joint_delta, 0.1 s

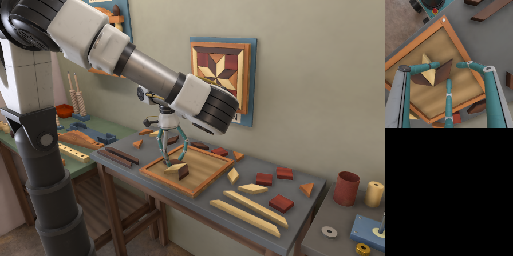R joints 44 45 -79 123 51 -88 50, 406 -135 30, 0 0 -100, 90 43 0, 51, tips 0 -34 199, 26 15 198, -28 17 200. Torso joints 496. Base. Camera -253 -787 563, 71 58 -40, 62 -78 -4

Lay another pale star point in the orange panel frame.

R525482504504522476480502t500501500i502501501m500500500 B500500500
